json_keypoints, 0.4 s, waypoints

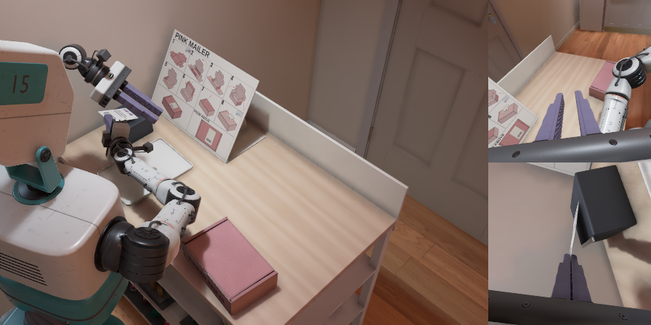R 629 258 118, 70 70 -15, -35 16 -92, 0. L 492 -20 331, 8 -82 -57, -99 -10 0, 22. Base. Camera -454 -657 1274, 65 26 -71, 37 -93 0
{"right": {"points": [545.8, 173.4, 135.5, 632.8, 256.2, 127.4, 625.6, 259.5, 108.8]}, "left": {"points": [482.3, 77.7, 399.9, 471.3, -22.2, 331.1, 513.2, -18.0, 331.1]}, "base": [0.0, 0.0, 0.000]}

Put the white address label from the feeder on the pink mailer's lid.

{"right": {"points": [507.7, 148.9, 185.8, 594.9, 231.9, 186.1, 591.1, 233.6, 166.5]}, "left": {"points": [482.8, 78.1, 400.1, 471.8, -21.9, 331.3, 513.7, -17.6, 331.3]}}
